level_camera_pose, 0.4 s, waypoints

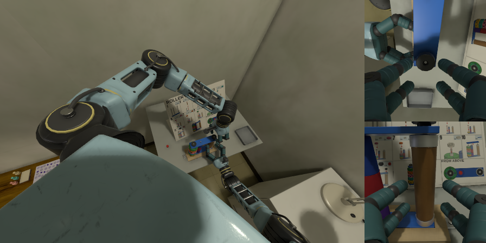R 183 713 265, -34 5 94, 94 0 34, 46, tips 19 -31 131, 19 31 131, -19 31 131, -19 -31 131. L 191 600 289, 8 100 4, -38 0 93, 33, tips 19 25 131, 19 -25 131, -19 -24 131, -19 24 131. Base. Head 39 58. Camera 787, 0 85 53, 100 0 0
R546678316466505594594500534046t500500500i500500500m500500500r500500500 L548650322508600504462500593033t500500500i500500500m500500500r500500500 B500500500 E500500

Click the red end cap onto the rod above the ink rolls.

R552673298465505594594500535047 L527642323504600502445500584024t500495499i500508498m500507498r500493498 E499500
